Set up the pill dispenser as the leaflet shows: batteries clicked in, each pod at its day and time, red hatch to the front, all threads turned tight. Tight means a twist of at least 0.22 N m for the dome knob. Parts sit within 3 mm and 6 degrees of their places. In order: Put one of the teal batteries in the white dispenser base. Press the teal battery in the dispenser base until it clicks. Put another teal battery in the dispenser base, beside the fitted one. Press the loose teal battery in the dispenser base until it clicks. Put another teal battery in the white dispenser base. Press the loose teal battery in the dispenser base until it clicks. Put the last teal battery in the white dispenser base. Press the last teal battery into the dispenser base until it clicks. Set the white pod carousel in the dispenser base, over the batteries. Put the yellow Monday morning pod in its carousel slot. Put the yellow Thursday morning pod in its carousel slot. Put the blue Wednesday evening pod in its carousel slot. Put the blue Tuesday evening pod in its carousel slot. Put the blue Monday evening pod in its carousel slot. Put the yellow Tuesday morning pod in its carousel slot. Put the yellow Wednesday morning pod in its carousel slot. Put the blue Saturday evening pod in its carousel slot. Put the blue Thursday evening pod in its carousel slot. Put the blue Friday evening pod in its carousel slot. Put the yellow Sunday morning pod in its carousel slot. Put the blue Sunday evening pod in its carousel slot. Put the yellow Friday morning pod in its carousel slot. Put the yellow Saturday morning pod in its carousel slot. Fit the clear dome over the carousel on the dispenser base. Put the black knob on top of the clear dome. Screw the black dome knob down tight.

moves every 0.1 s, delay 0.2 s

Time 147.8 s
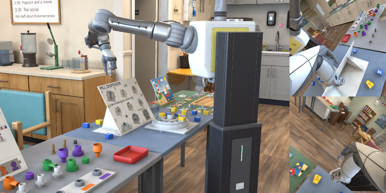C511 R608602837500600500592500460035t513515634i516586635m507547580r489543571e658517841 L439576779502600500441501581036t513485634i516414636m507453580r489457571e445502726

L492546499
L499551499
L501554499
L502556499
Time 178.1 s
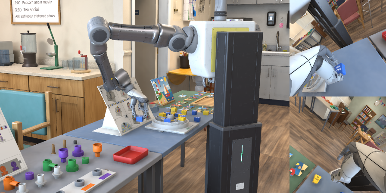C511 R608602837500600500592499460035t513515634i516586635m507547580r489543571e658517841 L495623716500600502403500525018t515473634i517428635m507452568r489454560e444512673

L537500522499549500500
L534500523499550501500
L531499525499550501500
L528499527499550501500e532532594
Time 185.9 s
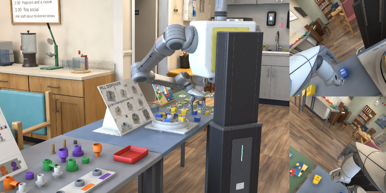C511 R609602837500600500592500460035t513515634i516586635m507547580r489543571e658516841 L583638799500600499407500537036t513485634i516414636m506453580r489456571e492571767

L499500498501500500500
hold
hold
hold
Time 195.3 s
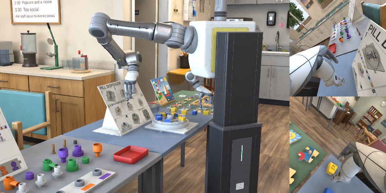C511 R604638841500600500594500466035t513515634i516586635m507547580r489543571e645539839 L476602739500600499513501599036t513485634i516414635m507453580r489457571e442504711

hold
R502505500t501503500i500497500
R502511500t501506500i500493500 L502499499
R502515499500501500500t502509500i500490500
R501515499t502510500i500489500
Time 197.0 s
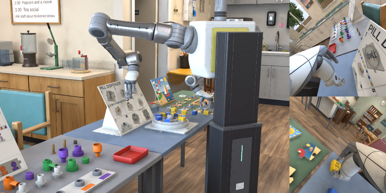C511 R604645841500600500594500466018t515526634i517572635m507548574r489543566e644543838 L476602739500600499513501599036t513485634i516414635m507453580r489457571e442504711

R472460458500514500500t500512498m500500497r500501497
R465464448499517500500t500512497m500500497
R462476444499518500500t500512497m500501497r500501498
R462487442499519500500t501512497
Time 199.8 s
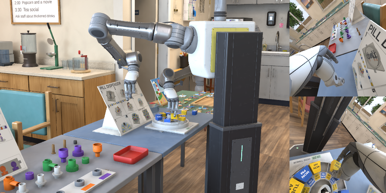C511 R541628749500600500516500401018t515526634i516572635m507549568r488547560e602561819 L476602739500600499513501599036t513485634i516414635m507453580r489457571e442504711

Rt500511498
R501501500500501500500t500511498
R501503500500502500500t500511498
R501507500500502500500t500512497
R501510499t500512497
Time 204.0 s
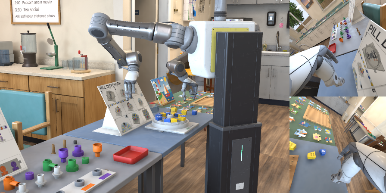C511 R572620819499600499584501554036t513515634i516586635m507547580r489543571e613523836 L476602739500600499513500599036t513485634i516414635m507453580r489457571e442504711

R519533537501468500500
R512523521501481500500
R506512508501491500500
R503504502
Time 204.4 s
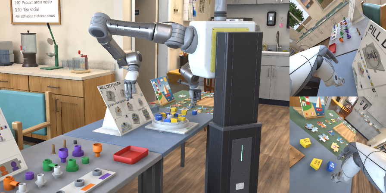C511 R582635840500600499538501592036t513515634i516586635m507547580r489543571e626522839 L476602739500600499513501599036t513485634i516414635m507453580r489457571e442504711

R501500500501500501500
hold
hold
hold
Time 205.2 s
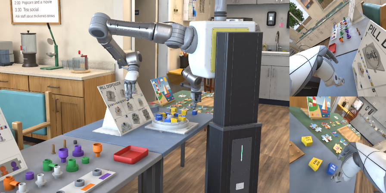C511 R584638842500600500531500595036t513515634i516586635m507547580r489543571e627523840 L476602739500600499513501599036t513485634i516414635m507453580r489457571e442504711

R501514500t502510500i500489500
R502511500t502509500i500489500
R502506499t502509500i500496500
R501502499t501503500i500496500
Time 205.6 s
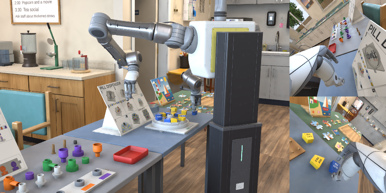C511 R583644842500600499531500595026t514521634i516579635m507547580r489543571e626528839 L476602739500600499513501599036t513485634i516414635m507453580r489457571e442504711

Rt499499500i500498500
Rt500503499i501492499m500500498r500500498
Rt500508498i501488497m500500496r500500497
Rt500511497r500500497
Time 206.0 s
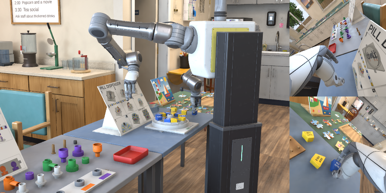C511 R584646842500600500531500595019t514525634i516574635m507547580r489543571e626529839 L476602739500600499513500599036t513485634i516414635m507453580r489457571e442504711

R501498499t501513497i501488497m500500497r500500497
R501491498t501513497m500500497r500500497
R500482495501503500500t501512498m500500497r500500497
R495470483501512500500t501512498m500500497r500501497
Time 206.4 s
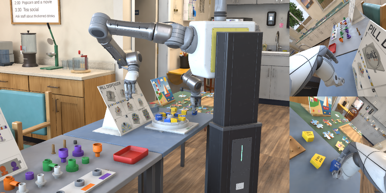C511 R584646842500600500531500595017t515526634i516572635m507547576r489543568e626529839 L476602739500600499513501599036t513485634i516414635m507453580r489457571e442504711

R489462469500522500500t501512498m500500497r500501497e482486497
R482460453499532500500t501512497m500500497r500501497
R478464442499540500500t501512497m500500497r500501497
R477475437500544499500t501512497m500501497
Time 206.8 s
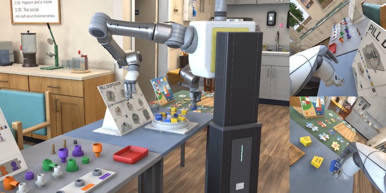C511 R580632833499600500551500586017t515526634i516572635m507547572r489544564e619523838 L476602739500600499513501599036t513485634i516414635m507453580r489457571e442504711

R477488436499545499500t501512498r500501498
R477496435499545500500t500512498r500501499e466528481
R477499436499545500500t500512498m500501499r500501499e470524481
R476499436499545500500t500512497e476528481
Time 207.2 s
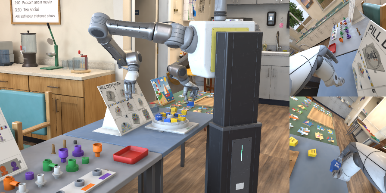C511 R570623807500600501593500538018t515526634i516572635m507548568r489546561e606533831 L476602739500600499513501599036t513485634i516414635m507453580r489457571e442504711

R476500435499545500500t500512497
R477500436499545501500t500512497
R477500437499545501500t500512497
R478499439498544501500t500512497
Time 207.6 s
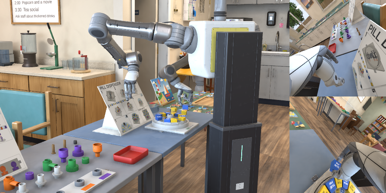C511 R559623780501600501597500474018t515526634i516572635m507549568r489546560e598545824 L476602739500600499513501599036t513485634i516414635m507453580r489457571e442504711

R481500444498539501500t500512497
R486504460499528501500t500512498
R492509476499517501500t500512498
R497511489t500512498
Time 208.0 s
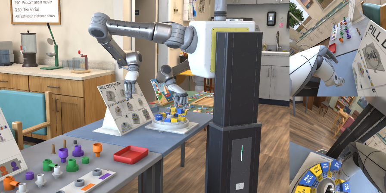C511 R551623759501600501569500428018t515526634i516572635m507549568r489546560e597553820 L476602739500600499513501599036t513485634i516414635m507453580r489457571e442504711

R500510497t500512497
R501506499t500512497
Rt500512497
Rt500512497
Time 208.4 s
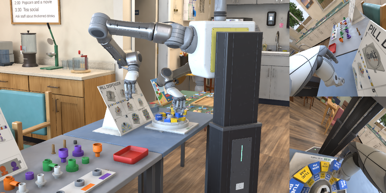C511 R548628753501600500558500419018t515526634i516572635m507549568r489546560e597558817 L476602739500600499513501599036t513485634i516414635m507453580r489457571e442504711

Rt500512497
Rt500512497
Rt499512498
Rt499512498
Rt499512498
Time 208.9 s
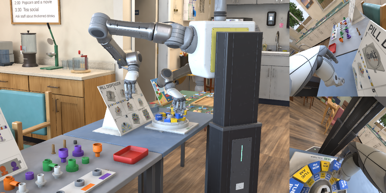C511 R548628752500600500558500419018t515526634i516572635m507549568r489546560e597558817 L476602739500600499513501599036t513485634i516414635m507453580r489457571e442504711

Rt499512497
Rt499512497
R502500500t499512497
R501501500500501500500t499512497i502488497
R501503500t499512497
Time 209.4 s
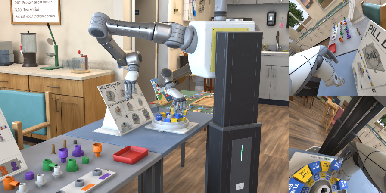C511 R548628752500600500558500419018t515526634i516572635m507549568r489546560e597558817 L476602739500600499513501599036t513485634i516414635m507453580r489457571e442504711

R501507500t499512497
R501510500t499512497
R501511500t499512498
R501511500t499512498
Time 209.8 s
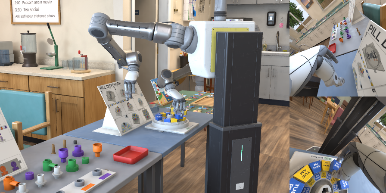C511 R548630753500600500557500418018t515526634i516572635m507549568r489546560e597559817 L476602739500600499513501599036t513485634i516414635m507453580r489457571e442504711

R501508499t499512498
R502505499t499512497
Rt499512497
Rt499512497
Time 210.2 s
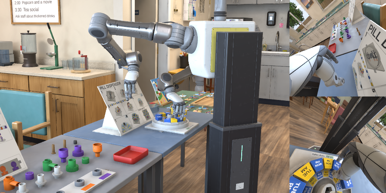C511 R548635753501600500557500418018t515526634i516572635m507549568r489546560e598562815 L476602739500600499513501599036t513485634i516414635m507453580r489457571e442504711

Rt499512497
Rt499512497
Rt499512497
Rt499512497
Rt499512497
Rt499512498
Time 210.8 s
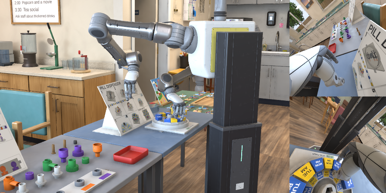C511 R548635753500600500557500418018t515526634i516572635m507549568r489546560e598562815 L476602739500600499513501599036t513485634i516414635m507453580r489457571e442504711

Rt499509498i501491498
R501500499500501501500t500503499i501497499
Rt500500499i500501500
R501499500t500499500
Ri500501500
Rt500499500i500501500
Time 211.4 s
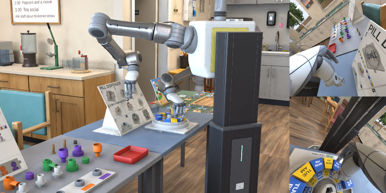C511 R548635753500600500557500418020t514525633i517573635m507549568r489546560e598562816 L476602739500600499513501599036t513485634i516414635m507453580r489457571e442504711

R501497499t500498500i500503500
R501490499t499494500i500508500m500499504r500499503
R502483500501499500500t499491500i500511500m500499506r500499506
R503478506500498500500i500509500m500500506r500499507
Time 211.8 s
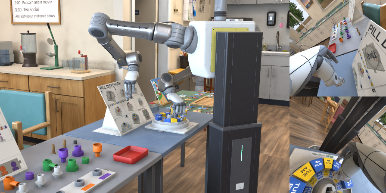C511 R548635753500600500557500418023t514523634i516576635m507549568r489546560e598562816 L476602739500600499513501599036t513485634i516414635m507453580r489457571e442504711

R505476516500496500500m500500507r500499506
R508483535500493500500m500500506r500499505
R511492552500489500500i500501500m500499505r500499504
R514498563500486499500
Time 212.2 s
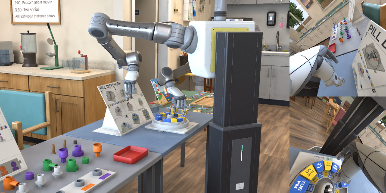C511 R549625758499600500560501420035t513515634i516586635m507548576r489545568e599556819 L476602739500600499513500599036t513485634i516414635m507453580r489457571e442504711

R515500566500485499500
R514500567501485500500m500500501
R514500567501485500500
R515500567501485500500
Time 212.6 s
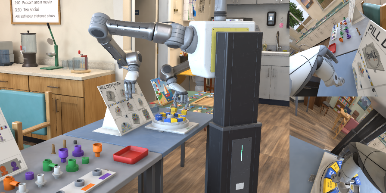C511 R555625788499600499577500436036t513515634i516586635m507547580r489544571e608547828 L476602739500600499513501599036t513485634i516414635m507453580r489457571e442504711

R515500567501486499500
R515503568501486499500
R515508568502485500500
R515519565502485500500
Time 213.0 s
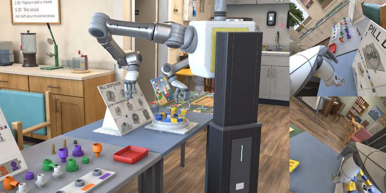C511 R561625817500600499588500453036t513515634i516586635m507547580r489544571e612541832 L476602739500600499513500599036t513485634i516414635m507453580r489457571e442504711

R514528560501487500500
R510528543501490500500
R506523524502494500500
R504513509
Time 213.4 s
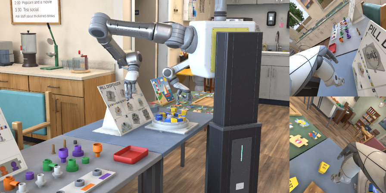C511 R566635841500600498595500470036t513515634i516587635m507547580r489544571e611543831 L476602739500600499513501599036t513485634i516414635m507453580r489457571e442504711

R502504502
hold
hold
hold
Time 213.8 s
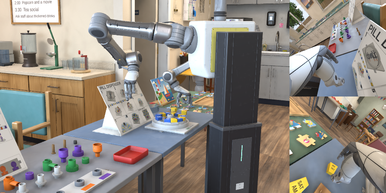C511 R567638843500600499596500472036t513515634i516587635m507547580r489544571e610545830 L476602739500600500513500599036t513485634i516414635m507453580r489457571e442504711

R502505500i500498500
R502511500t501504500i500495500
R502515499t501507500i500492500
R502514499501499501500t502510500i500490500
R502510500t502509500i500489500
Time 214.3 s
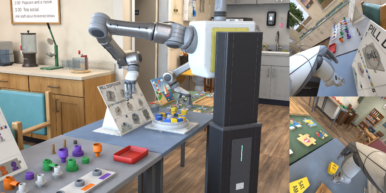C511 R567641844500600500596500472034t513515634i516585635m507547580r489544571e610546829 L476602739500600499513501599036t513485634i516414635m507453580r489457571e442504711

R502506499t501508500i500496500
R501502499500500500500t501507501i500495500
R501500499t499499500i500497499
Rt500502499i501491498m500500497r500500497
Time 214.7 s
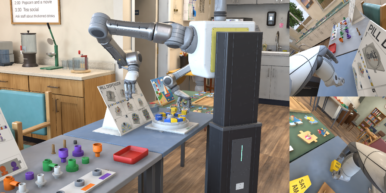C511 R567646844499600500596501473019t514525634i517574635m507547580r489544571e609549828 L476602739500600499513501599036t513485634i516414635m507453580r489457571e442504711

Rt500507498i502487497
Rt500509498i501490498m500500496r500500497
R501498499t501513498i501490498m500500497r500500497
R501491499t501513498m500500497r500500497
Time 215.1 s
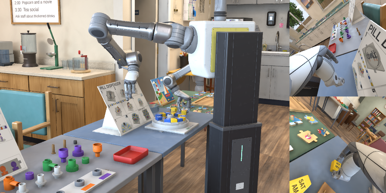C511 R567646844499600500596501473018t514524634i517571635m507547578r489544569e608549828 L476602739500600499513501599036t513485634i516414635m507453580r489457571e442504711

R500481497500497500500t501513497i501489497m500500497r500500497
R495469490500487500500t501512497m500500497r500501497
R489460481500476500500t500512497m500500497r500501497
R483457470500464500500t501512497m500500497r500501497
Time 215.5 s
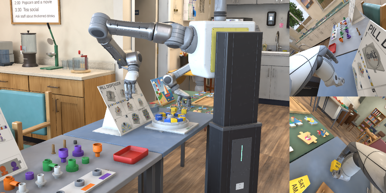C511 R567641843499600500597501477017t515526634i517572635m507547574r489544565e610544830 L476602739500600499513501599036t513485634i516414635m507453580r489457571e442504711

R479459464500455499500t501512497m500500497r500501497
R476469461500451499500t501512497m500500497
R476481461499451499500t501512497m500501498r500501498
R477491461499451499500t501512498m500501498
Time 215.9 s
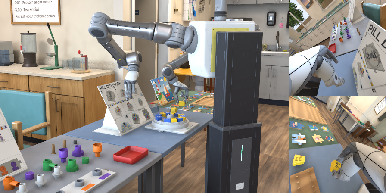C511 R558624830499600501595501532017t515526634i516572635m507547570r489546561e603527831 L476602739500600499513501599036t513485634i516414635m507453580r489457571e442504711

R478496462500451500500t501512498m500501499
R477499461500452500500t501512498
R477499461500452500500t501512497
R477499461500451500500t501512497
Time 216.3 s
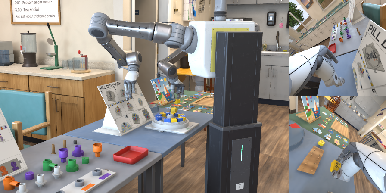C511 R549621816500600500556501583018t514525634i516571635m507548568r489546560e594520827 L476602739500600499513501599036t513485634i516414635m507453580r489457571e442504711

R477498461499451500500t501512497
R478498462499452501500t501512498
R477499461499451501500t501512498
R477499462500451501500t500512498
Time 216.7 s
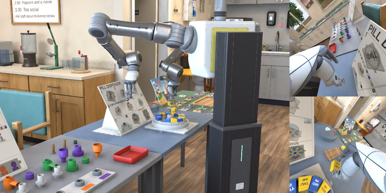C511 R539621800501600500487501599018t515526634i516571635m507548568r489546560e585512820 L476602739500600499513501599036t513485634i516414635m507453580r489457571e442504711

R477499462500452501500t500512497
R476498462499452501500t500512497
R477500462498452501500t500512497e499497499
R481505469498459501500t500512497e509515510
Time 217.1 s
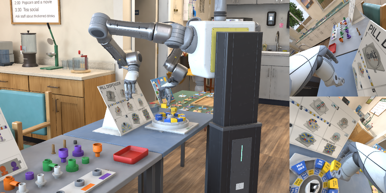C511 R528621784501600501425501566018t514525634i516571635m507548568r489546560e579506815 L476602739500600499513501599036t513485634i516414635m507453580r489457571e442504711

R486512477499469501500t500512498e512531514
R491516488499483501500t500512498e511534513
R496515496498494501500t500512498e511531510
R500510499498499501500t500512497
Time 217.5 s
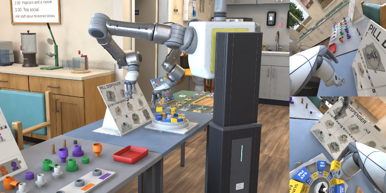C511 R520624770502600501401502511018t514526634i516571635m507548568r489546560e579510816 L476602739500600499513501599036t513485634i516414635m507453580r489457571e442504711

Rt500512497
Rt500512497
Rt500512497
Rt500512498
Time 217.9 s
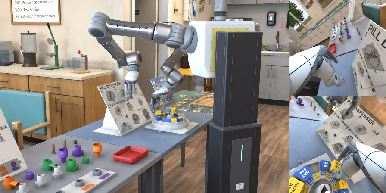C511 R519628769501600500400501505018t514526634i516571635m507548568r489546560e582518818 L476602739500600499513501599036t513485634i516414635m507453580r489457571e442504711

Rt500512498
Rt500512498
Rt500512497
Rt500512497
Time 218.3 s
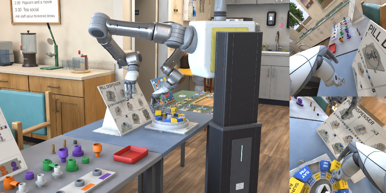C511 R519628769501600499400501505018t514525634i516571635m507548568r489546560e583518819 L476602739500600499513501599036t513485634i516414635m507453580r489457571e442504711

Rt500512497
R501499499t500512497
R501500499501500501500t500512497
R500502498501501502500t500512498
R500507498t500512498e502513501
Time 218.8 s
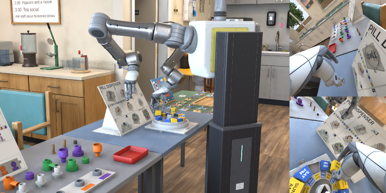C511 R518628769501600500400501505018t514526634i516571635m507548568r489546560e583519819 L476602739500600499513501599036t513485634i516414635m507453580r489457571e442504711

R501510499t500512498e504516502
R501511499t500512497e505518502
R501510499t500512497e505517502
R502508499t500512497e504514501
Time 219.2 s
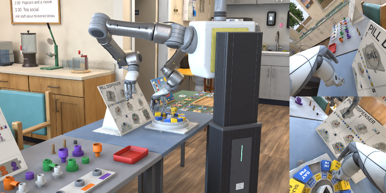C511 R518632768500600500400500506018t514525634i516571635m507548568r489546560e584525819 L476602739500600500513500599036t513485634i516414635m507453580r489457571e442504712

R502505500t500512497
R501502500t500512498
Rt500512498
Rt499512498
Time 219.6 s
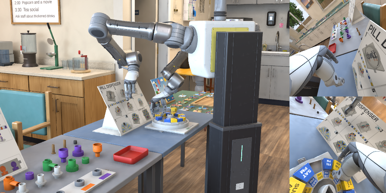C511 R518635768499600500400499506018t514525634i516571635m507548568r489546560e585529820 L476602739500600499513500599036t513485634i516414635m507453580r489457571e442504712

Rt500513497
Rt500513497
Rt499513497
Rt499512497
